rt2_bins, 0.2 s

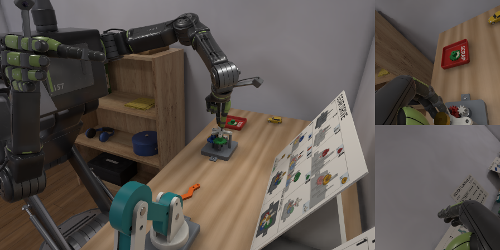R 538 -248 428, 95 32 -2, 32 -92 23, 96, tips 15 -12 123, 21 106 124, 4 106 125, -13 107 122, -28 104 102. L 508 280 113, 0 1 -100, 59 -81 -1, 18, tips 15 -29 124, 24 -62 126, 6 -62 126, -10 -43 56, -22 -42 51. Base. Camera 878 -458 491, -52 74 -43, 82 57 -1

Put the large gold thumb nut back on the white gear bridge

0 128 128 128 128 128 128 0 128 128 128 128 128 128 128 128 128 128 128 128 128 128 128 128 129 125 127 129 128 248 128 128 128 128 128 128 128 128 128 128 128 128 128 128 128 128 128 128
